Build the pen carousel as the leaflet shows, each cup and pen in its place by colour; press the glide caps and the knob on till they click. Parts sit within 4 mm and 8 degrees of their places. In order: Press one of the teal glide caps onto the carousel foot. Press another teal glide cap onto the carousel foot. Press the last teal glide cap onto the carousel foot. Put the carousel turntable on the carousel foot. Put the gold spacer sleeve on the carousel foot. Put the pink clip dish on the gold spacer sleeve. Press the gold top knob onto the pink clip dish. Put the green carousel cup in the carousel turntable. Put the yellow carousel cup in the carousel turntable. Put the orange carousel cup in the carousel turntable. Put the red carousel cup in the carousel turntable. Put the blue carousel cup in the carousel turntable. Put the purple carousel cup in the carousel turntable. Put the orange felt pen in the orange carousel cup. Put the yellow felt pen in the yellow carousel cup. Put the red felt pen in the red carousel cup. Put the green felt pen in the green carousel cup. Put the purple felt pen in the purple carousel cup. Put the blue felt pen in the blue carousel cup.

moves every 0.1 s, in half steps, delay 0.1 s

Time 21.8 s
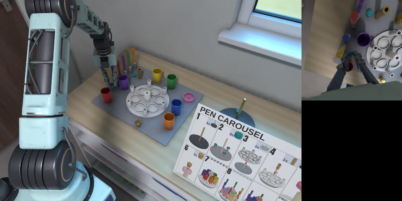C548 R446677446500600501600500505020e442554376

R570428486498516501500
R588450484497516499500e525482480
R601476482497518499500
R605496480500518500500
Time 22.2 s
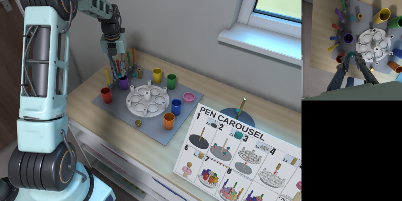C548 R461661443500600500600500493020e447546369

R609510479500518500500
R606518478500518500500
R604524478501520497500
R603524473501520497500
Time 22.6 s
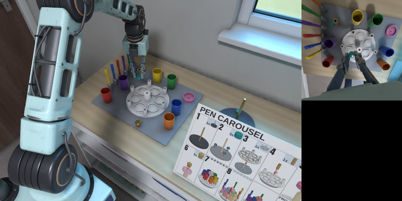C548 R483662439499600500598501480020e456547368

R605524470500520500500
R604524468500520500500
R600524466502520499500
R597522461501520497500
